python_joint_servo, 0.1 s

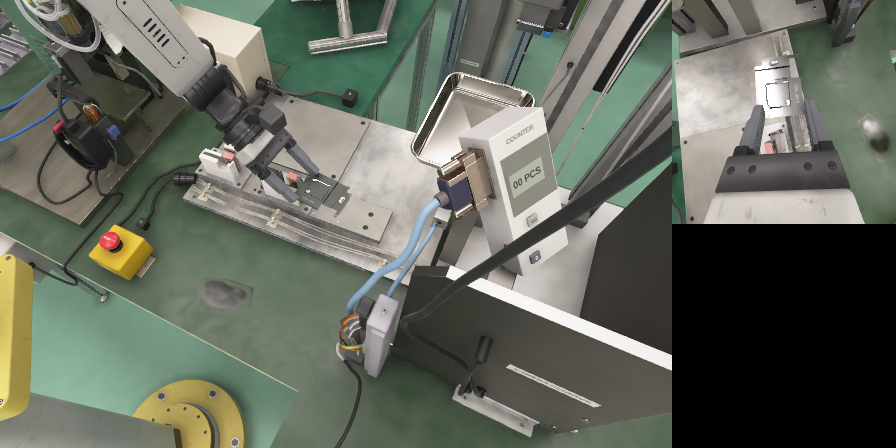R joints -42 54 109 -74 53 -22, 504 157 886, 49 -59 -64, -77 -64 0, 45. Camera 458 -221 1405, 12 48 -87, 95 -32 -5
arm.servo_j([-0.729, 0.935, 1.899, -1.293, 0.924, -0.389])
arm.gripper.move(0.045)

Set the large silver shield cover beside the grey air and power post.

arm.servo_j([-0.728, 0.988, 1.997, -1.388, 0.893, -0.200])
arm.gripper.move(0.042)
